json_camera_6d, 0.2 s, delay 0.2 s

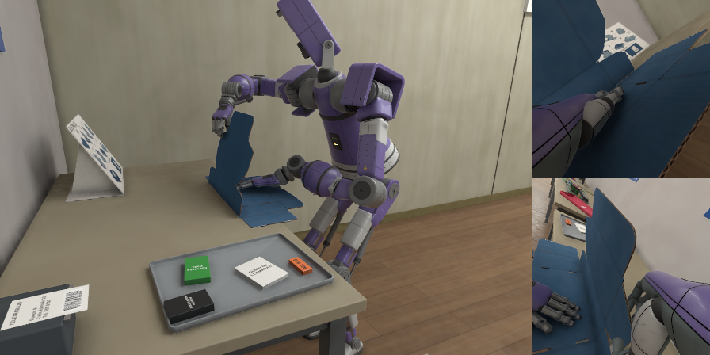R -165 -151 1383, -3 98 17, -30 15 -94, 25, tips 17 18 106, 17 72 107, 7 44 76, -10 40 66. L -49 94 1359, -35 89 28, 93 35 7, 30, tips 56 -104 74, 27 -143 97, 5 -154 101, -17 -145 98. Base. Camera 1230, -1 -96 -29
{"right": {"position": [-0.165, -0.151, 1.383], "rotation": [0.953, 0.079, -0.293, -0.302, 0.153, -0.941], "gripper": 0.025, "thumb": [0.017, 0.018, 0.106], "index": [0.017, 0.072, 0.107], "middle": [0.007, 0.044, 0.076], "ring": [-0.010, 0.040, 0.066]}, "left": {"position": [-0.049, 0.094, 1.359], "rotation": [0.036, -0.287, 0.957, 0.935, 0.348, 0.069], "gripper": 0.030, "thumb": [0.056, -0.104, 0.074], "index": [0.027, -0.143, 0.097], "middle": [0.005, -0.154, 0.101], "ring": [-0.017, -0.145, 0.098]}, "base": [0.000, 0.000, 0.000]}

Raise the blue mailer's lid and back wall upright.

{"right": {"position": [-0.136, -0.132, 1.405], "rotation": [1.000, -0.008, -0.017, -0.016, 0.066, -0.998], "gripper": 0.026, "thumb": [0.017, 0.018, 0.106], "index": [0.016, 0.074, 0.107], "middle": [0.007, 0.043, 0.075], "ring": [-0.010, 0.041, 0.066]}, "left": {"position": [-0.047, 0.102, 1.361], "rotation": [0.038, -0.288, 0.957, 0.950, 0.309, 0.055], "gripper": 0.015, "thumb": [0.056, -0.104, 0.074], "index": [0.026, -0.141, 0.099], "middle": [0.006, -0.146, 0.109], "ring": [-0.018, -0.142, 0.101]}, "base": [0.000, 0.000, 0.000]}
